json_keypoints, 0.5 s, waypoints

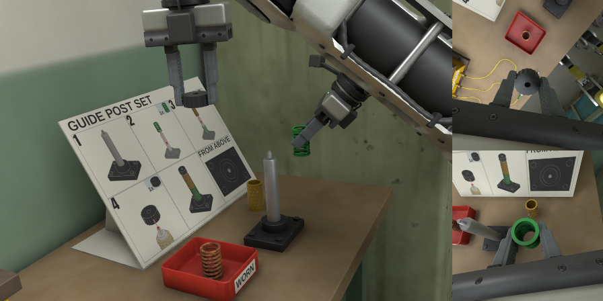R 530 -97 164, 64 30 -71, 43 -90 0, 33. L 488 211 321, 0 0 -100, -84 -54 0, 36. Camera 6 659 454, 66 -68 -31, -74 -67 -9
{"right": {"points": [453.5, -133.1, 248.5, 518.6, -72.8, 163.6, 541.3, -120.4, 163.6]}, "left": {"points": [487.7, 210.5, 441.4, 464.2, 195.6, 321.4, 511.2, 225.6, 321.4]}}

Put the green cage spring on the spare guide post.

{"right": {"points": [446.0, -24.1, 306.0, 512.8, 32.6, 221.3, 531.9, -5.9, 221.4]}, "left": {"points": [487.2, 210.4, 442.2, 478.3, 204.7, 322.2, 496.3, 216.2, 322.2]}}
